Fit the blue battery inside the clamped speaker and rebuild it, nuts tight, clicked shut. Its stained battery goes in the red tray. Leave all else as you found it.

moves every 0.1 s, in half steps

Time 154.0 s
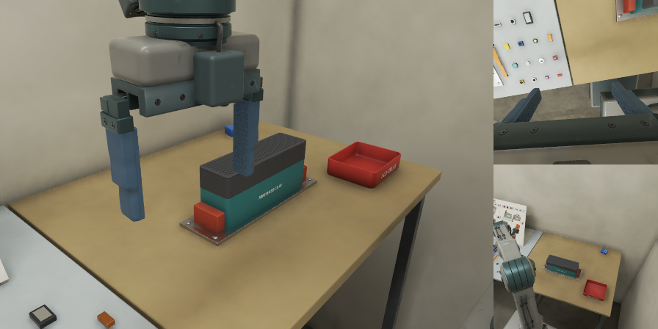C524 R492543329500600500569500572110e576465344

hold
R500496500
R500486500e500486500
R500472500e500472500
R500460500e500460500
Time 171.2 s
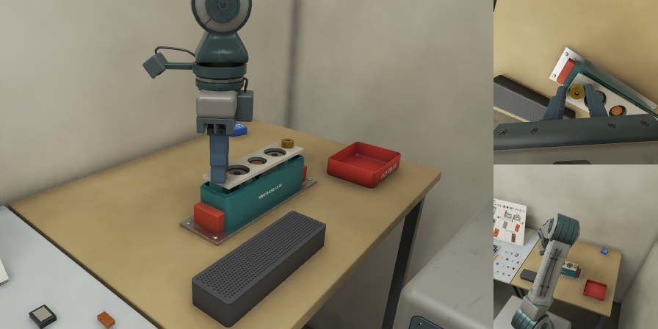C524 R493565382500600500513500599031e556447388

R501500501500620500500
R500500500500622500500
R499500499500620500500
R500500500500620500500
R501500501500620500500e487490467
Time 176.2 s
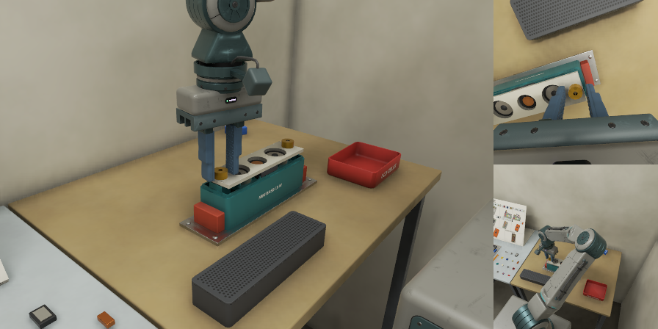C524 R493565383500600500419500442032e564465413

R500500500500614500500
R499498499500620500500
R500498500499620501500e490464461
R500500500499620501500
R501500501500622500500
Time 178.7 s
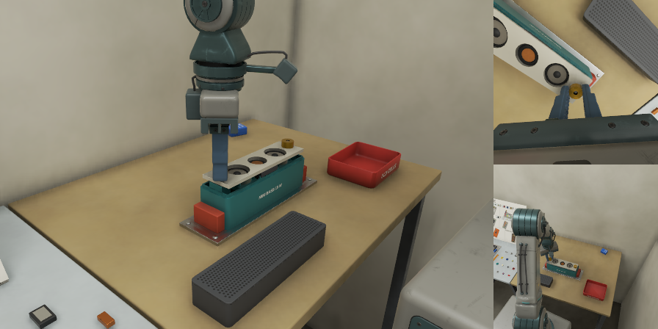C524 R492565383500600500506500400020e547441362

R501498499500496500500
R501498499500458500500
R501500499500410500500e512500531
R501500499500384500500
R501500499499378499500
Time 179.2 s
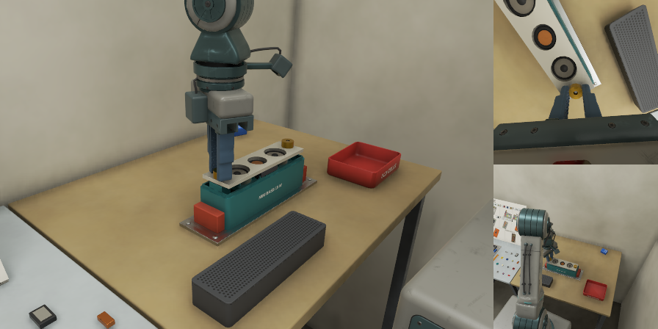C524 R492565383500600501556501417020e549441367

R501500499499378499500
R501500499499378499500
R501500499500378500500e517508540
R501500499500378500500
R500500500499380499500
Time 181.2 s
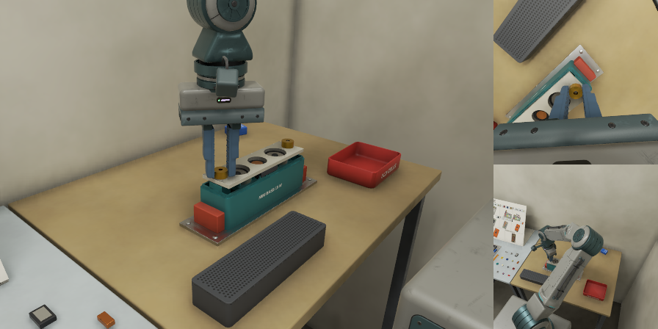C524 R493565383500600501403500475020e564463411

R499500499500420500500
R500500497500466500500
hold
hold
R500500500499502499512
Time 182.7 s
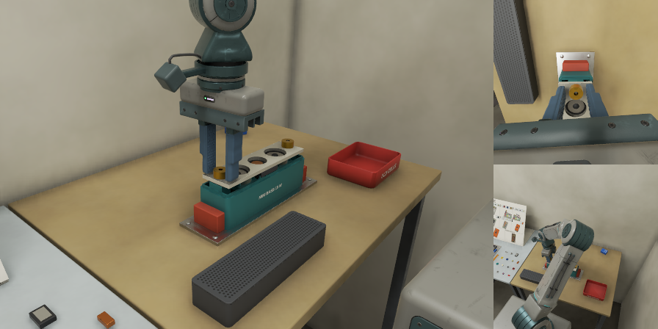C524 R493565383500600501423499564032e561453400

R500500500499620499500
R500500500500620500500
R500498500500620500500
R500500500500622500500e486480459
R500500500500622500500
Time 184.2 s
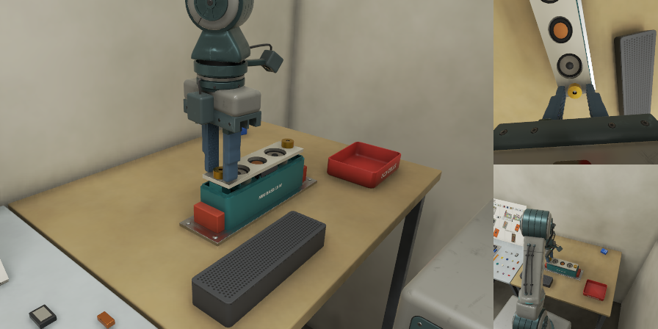C524 R493565382500600500570500428032e549441368

R500500500501616501480
R500500500501580501500
R501500501500534500500
hold
R501500499500496500500
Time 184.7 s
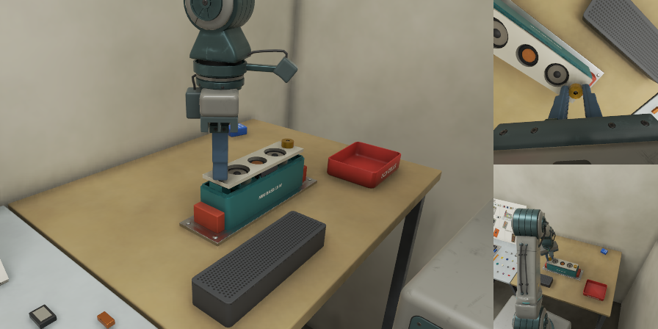C524 R492565383500600500506500400021e547441362

R501500499500458500500
R501500499499412499500
R501500499499384499500e516504539
R501500499499378499500
R501500499499378499500
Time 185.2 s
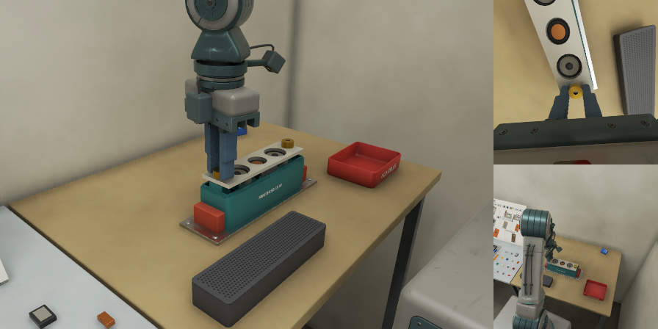C524 R493565383500600500573501432021e550441369

R501500499499378499500
R501500499499378499500
R501500499500380500500e513510542
R501500499501380499500
R501502499500380497500
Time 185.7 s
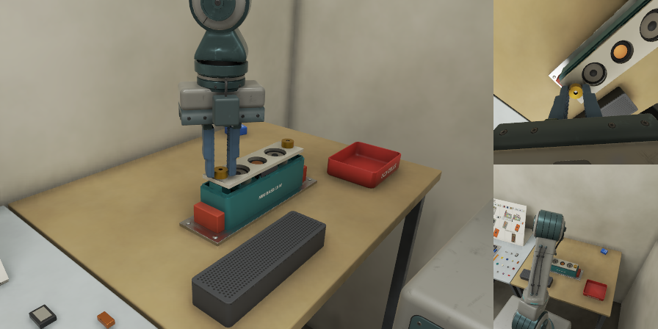C524 R493565383499600501597501526021e554443378

R500502500499378499500
R500502500499378499500e516518545
R499502499500380500500
R499502499500380500500e516522548
R499502499500380500500
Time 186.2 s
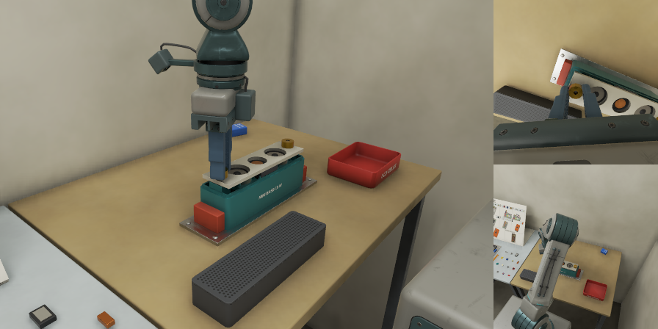C524 R493565383500600500508500600021e557447390

R499502499500378500500
R499502499500378500500e516528548
R499502499500380500500
R499502499500380500500
R499502499500378500500e515538549
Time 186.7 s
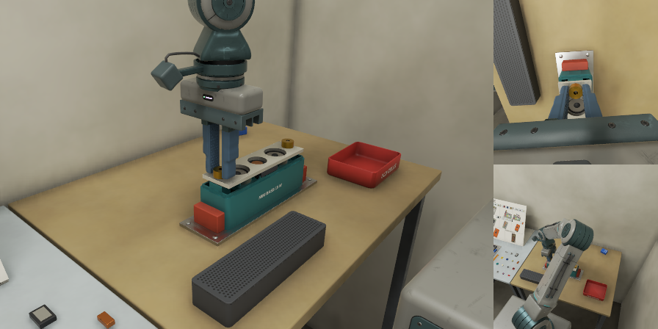C524 R493565383500600500420500560021e561454401

R499502499500378500500
R499502499499380501500
R499502499499380501500e513544545
R499502499500382500500
R499502499500418500500
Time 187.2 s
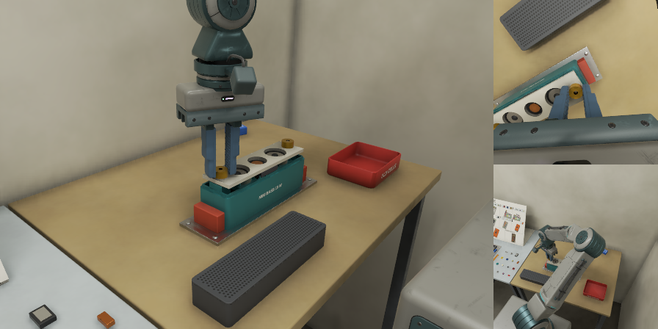C524 R493565383500600501417501445021e564465413

hold
R499502499500494500500
hold
R500502500500500500511
hold
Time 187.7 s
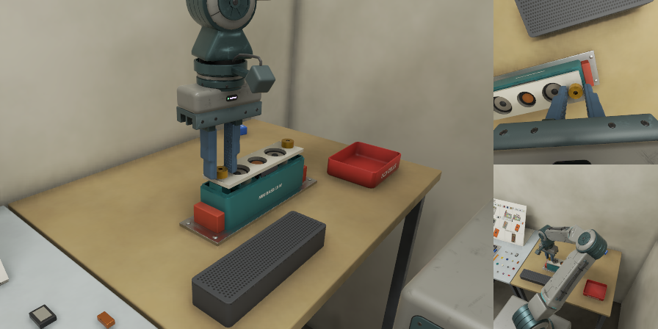C524 R493565383500600501426500433032e565466414

R500502500500504500500
R501500499500542500500e498490493
R501500499500588500500
R500500500499614501500
R500498500499620501500
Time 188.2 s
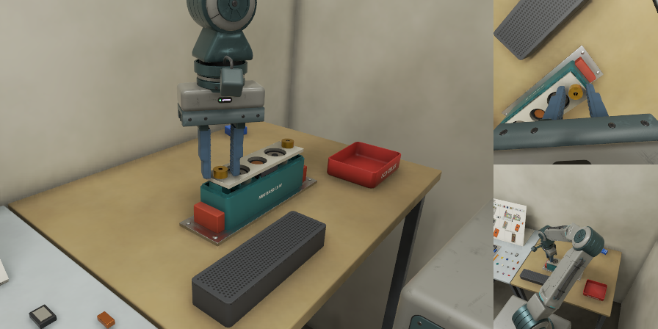C524 R493565383500600500402500480032e564461410

R500498500499622499500e487462458
R500500500499622499500
R500500500500620500500
R500498500500620500500e487468455
R500500500500620500500
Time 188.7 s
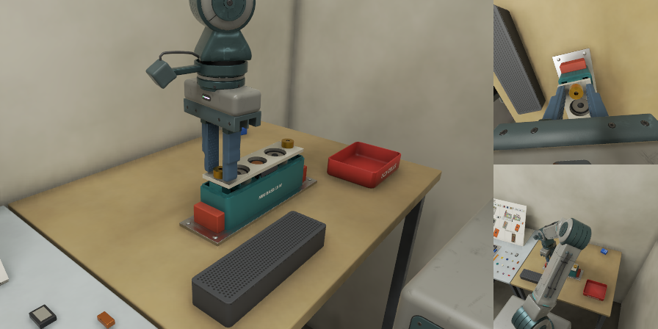C524 R493565383500600500439500579032e560452398

R500500500500622500500
R500500497500620500500
R501500499500620500500e487482461
R501500501500620500500
R500500500499622501500
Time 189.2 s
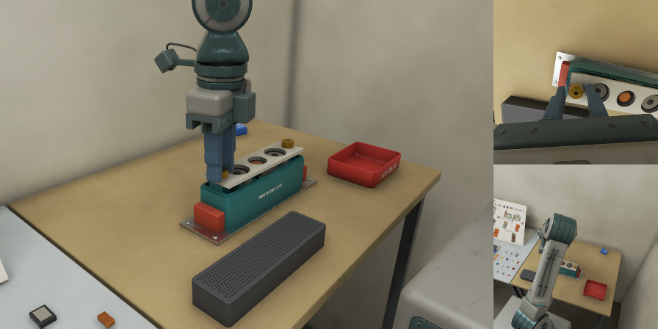C524 R493565383500600501535499594032e556446386

R499498499499622501500
R500498500500620500500
R501500501500620500500e485490467
R500500500500620500500
R501500501500620500500
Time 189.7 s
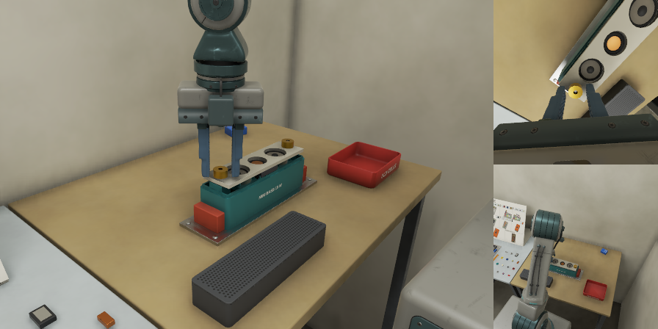C524 R493565383500600500600500498032e552442375

R500500500500620500500
R500500500500620500500
R500500500500620500500e489496471
R500500500501620501500
R500500500501618501480
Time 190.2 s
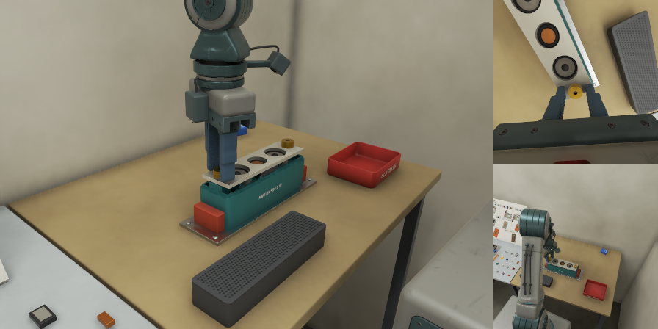C524 R493565383500600500542500409032e549441366

R501500499500580500500
R500500500500534500500
hold
R501500499500496500500
R501500499500458500500
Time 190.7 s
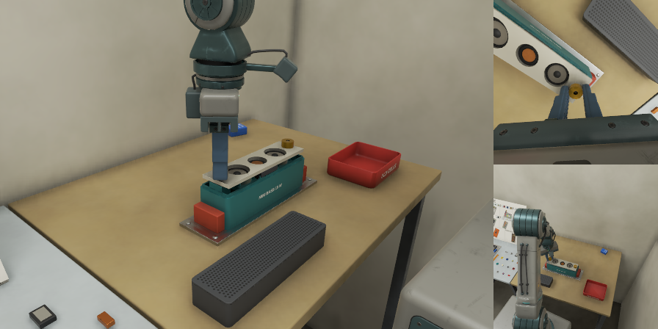C524 R492565383500600500507500400021e547441363

R501500499500412500500
R501498499499386499500e515502536
R501498499499380499500
R501498499500378500500
R501498499500380500500
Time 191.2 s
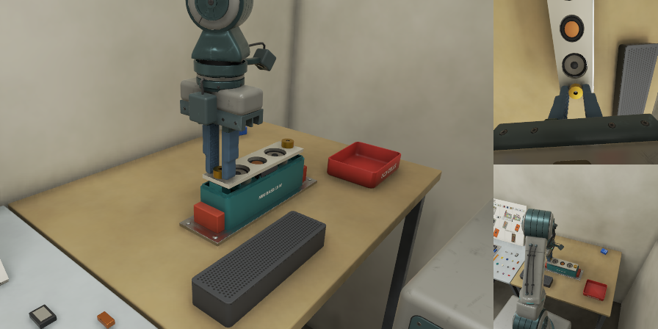C524 R493565383500600500586501449021e551441370

R501498499499380499500
R501498499500380500500e516508542
R501498499500380500500
R501498499501380499500
R500496500501380499500
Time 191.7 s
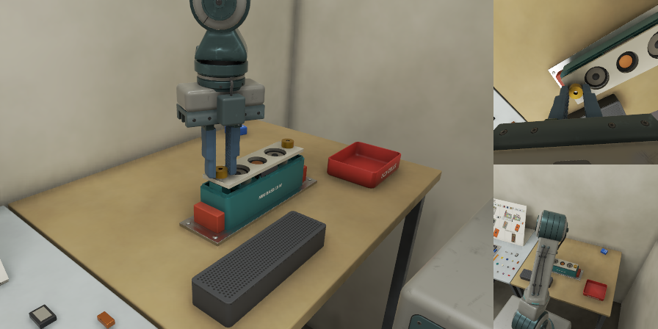C524 R493565383499600501584500555021e554443380

R499496499499382499500e517516543
R499496499499382499500
R499496499500380500500
R499496499500380500500e517522546
R499496499500380500500
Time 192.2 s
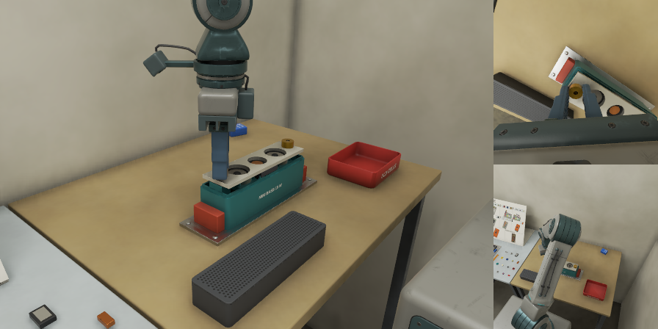C524 R493565383500600500489500599021e558448392

R499496499500380500500
R499496499500380500500e519528547
R499496499499382501500
R499494499499382501500
R499494499501380501500e516536545
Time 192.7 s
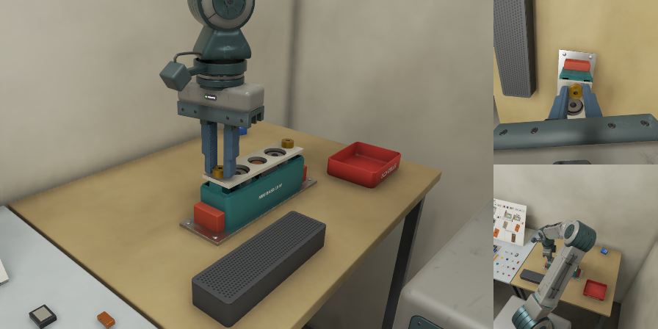C524 R493564383500600500406500534021e562456404

R500500500500380500500
R501502499500380500500
R500502500500382500500
R501500499500382500500e510546539
R500500500500384500500
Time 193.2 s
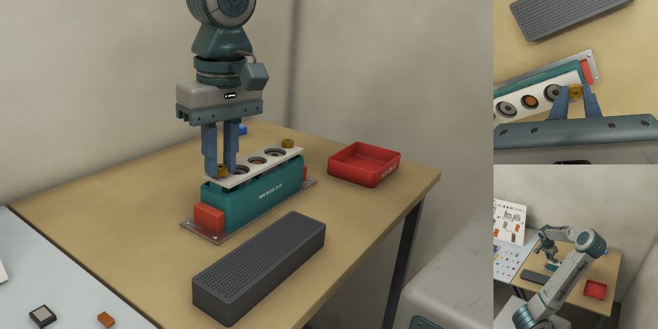C524 R493564383500600501427501431021e565467414

R500500500499420501500
R501500499500466500500
hold
hold
R497476500
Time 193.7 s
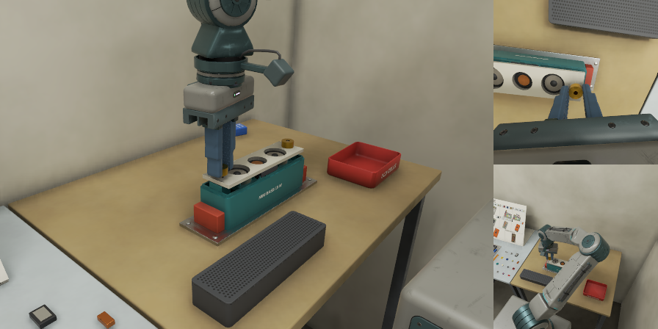C524 R493564383500600501457501410021e566470417

R494454500500506500500
R483452501500530500500e501478484
R473468502500560500500e486478479
R466488501499584499500
R467502500500596500500
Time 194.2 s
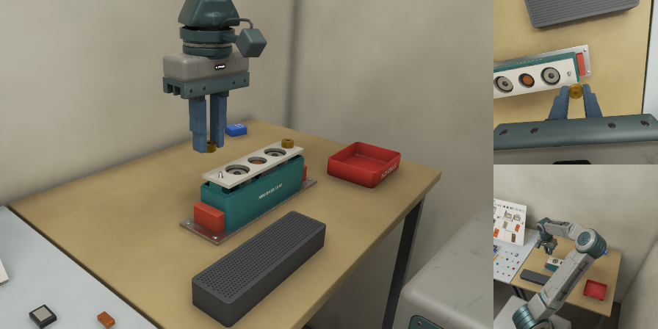C524 R488555383500600500425500434021e564464412

R465512500500600500500
R463518501499602501500e461490472
R460520501500602500500e459496473
R460522501500602500500e456496470
R460522499501602501500e456496468
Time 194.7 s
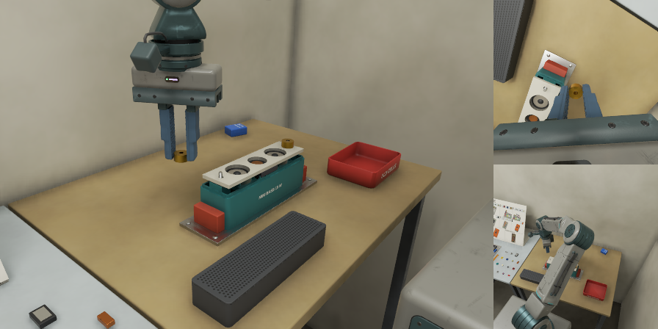C524 R478559383500600500402500521021e553461404

R460520501501602501500
R462520503500602500500
R463522501500602500500
R466524501500602500500
R469528501500598500500e462512476
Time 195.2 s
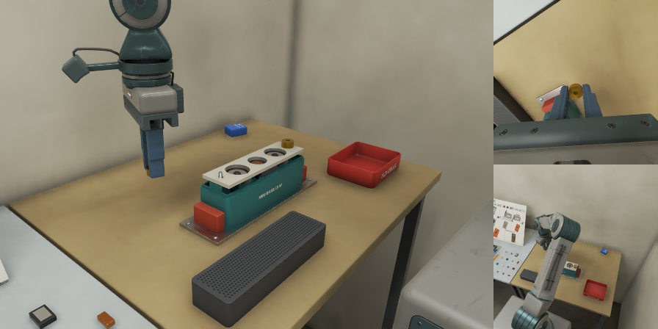C524 R467565383500600500460500592021e542462395

R470546500500582503500e460524485
R473564500500560503500
R482570499500532500500
R493566499
R500550500
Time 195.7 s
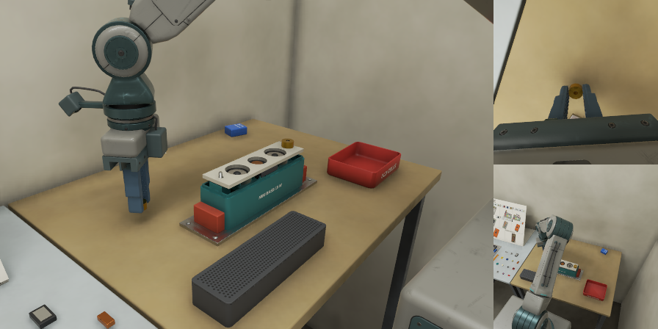C524 R462581383500600500506500600021e531470392

R501532501
R501514501
hold
R500508500500500500500
hold
R500500500
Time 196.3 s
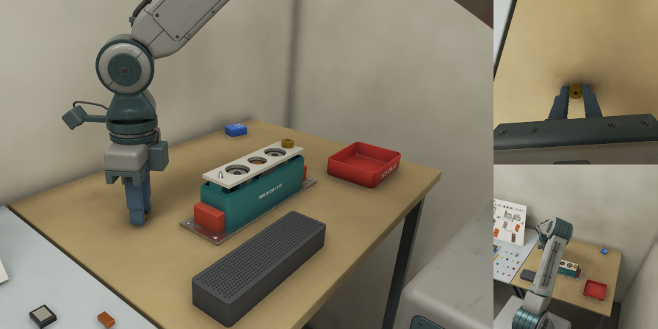C524 R462584383500600500506500600021e530472393

hold
hold
hold
R500500500500500500513
hold
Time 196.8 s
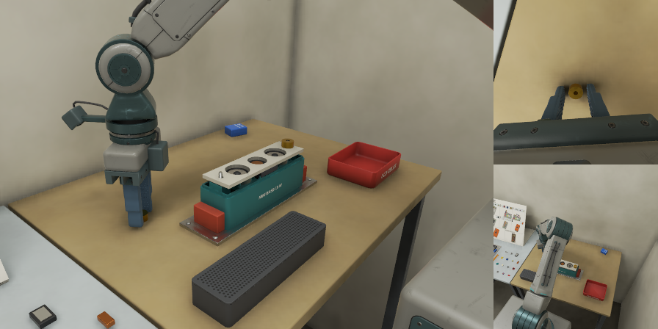C524 R462584383500600500506500600034e530472393

hold
R500480500
R501454501
R510430507500512500500
R525420515500530500500
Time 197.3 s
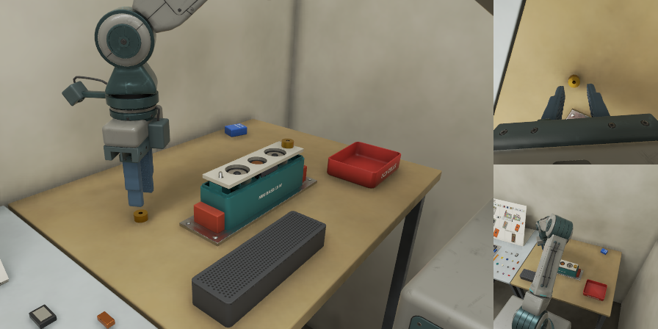C524 R463574384500600500512500599034e534467392

R538434521500558500500
R548460525500586500500
R553480531500602500500e536456482
R559486533500604500500
R562488536497604500500
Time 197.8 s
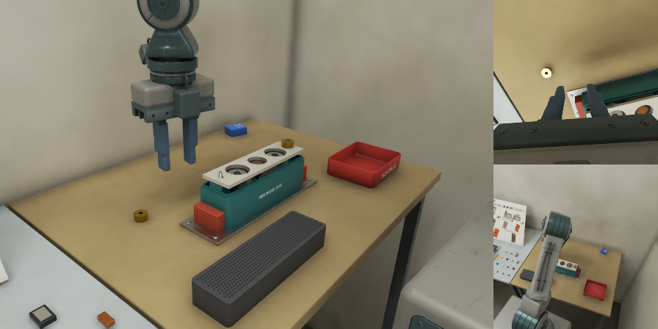C524 R475565391500600501575500566034e544453386

R562488533499606501500
R564490534500606500500
R562488533500604500500
R561488535500604500500
R562488536500606500500e526476481
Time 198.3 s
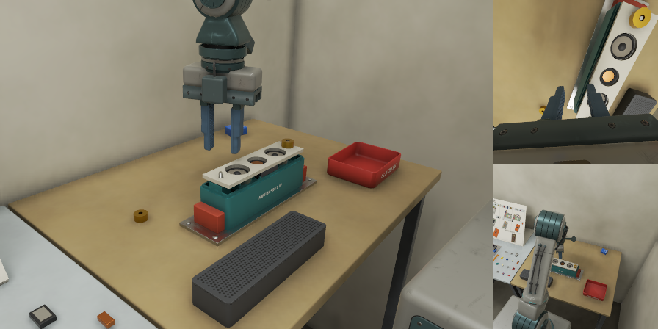C524 R493562401499600500593501464034e552444379

R562490536500606500500
R562490536500604500500
R562488533500604500500
R562488533500604500500
R561488535500604500500
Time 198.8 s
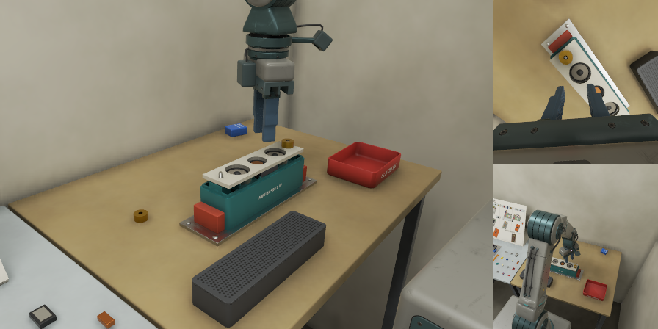C524 R510559411499600500523500403034e558438374

R558490535500600500500
R548492525500580500500e515492495
R535494519500556500500
R519496512500532500500
hold
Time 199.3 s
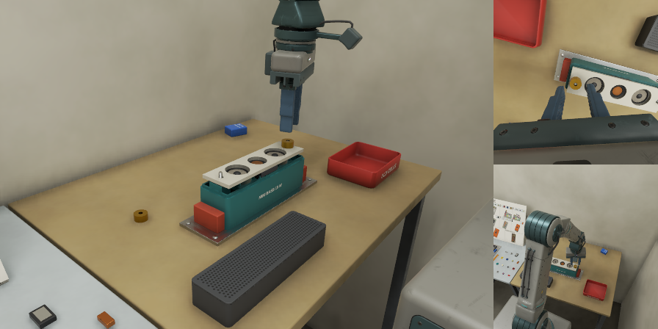C524 R519557416499600500468500405034e562436372

R500500500
hold
hold
R500516500
R500536500
R500542500500500497500
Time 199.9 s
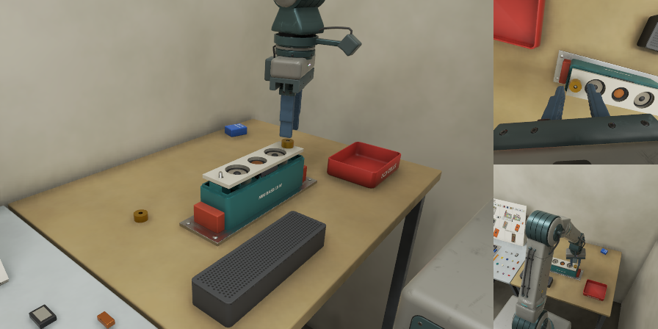C524 R519560416499600500468500405034e560438373

R500532500
R499518499500500500500
hold
hold
R500500500500500500477
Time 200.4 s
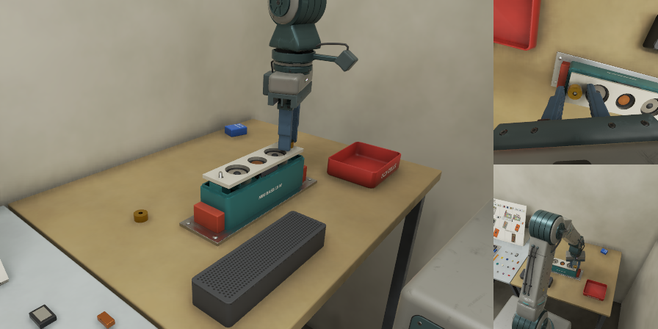C524 R519566416500600500468500405034e557440375

hold
hold
hold
hold
hold
R499500499500450500500
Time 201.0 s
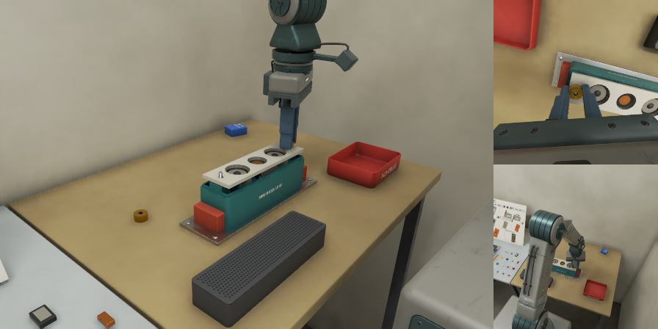C524 R519566417500600500468500405020e557440375

R499500499500400500500
R499500499499380499500
R499500499499380499500
R500500497497378500500e532502530
R500500497497378500500
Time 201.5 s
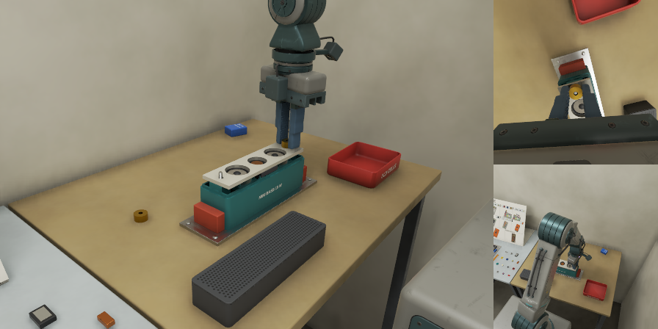C524 R519565417500600501564500423020e563440381

R498500496497378500500
R498500496499380499500
R498500496499380499500
R498500496499378499500e532508533
R498500496497378500500
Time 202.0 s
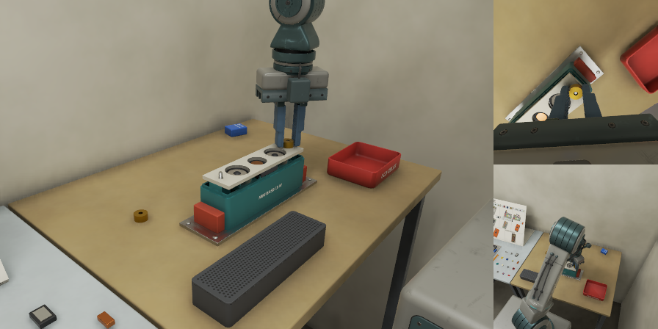C524 R519565417500600501594499535020e570441388

R498500496497378500500
R498500496499380499500
R498498496499380499500
R500498497500378500500e532518536
R500498497500378500500
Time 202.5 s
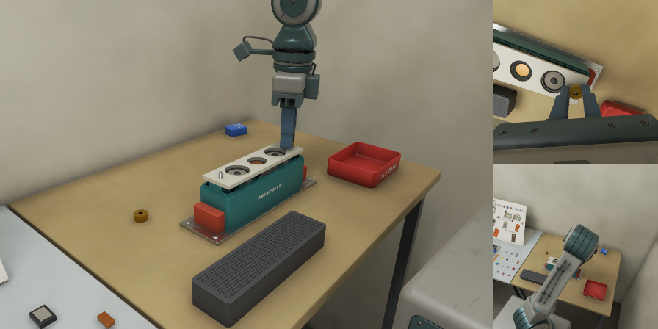C524 R519565417500600501509499600020e578445397

R500498497500380500500
R498498496500380500500
R498498496500378500500e535530541
R498498496500378500500
R497498497500378500500
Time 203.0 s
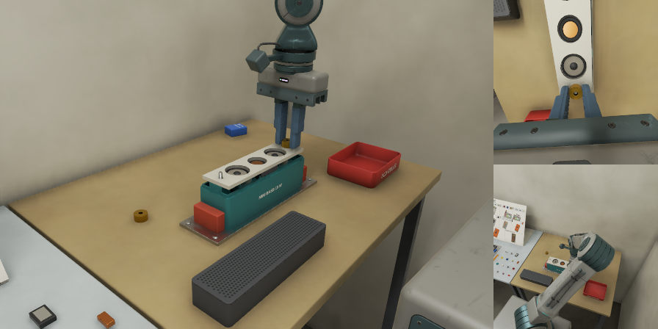C524 R519565417500600501421500561020e586451407

R497498497499378499500
R497498497499380499500e533542541
R497498497499388501500
R497498497499428501500
hold
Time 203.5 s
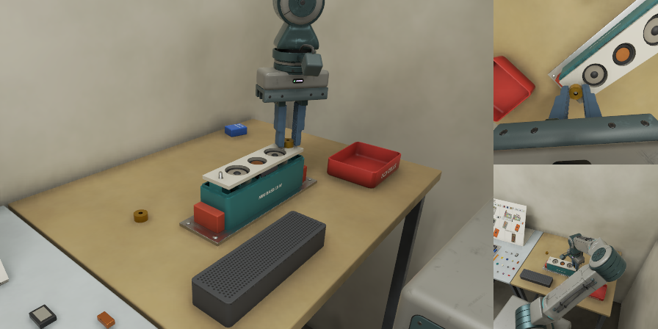C524 R519565417501600500405501467020e593460415

hold
hold
R500500500500500500500
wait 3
R500500500500500500512
hold
hold
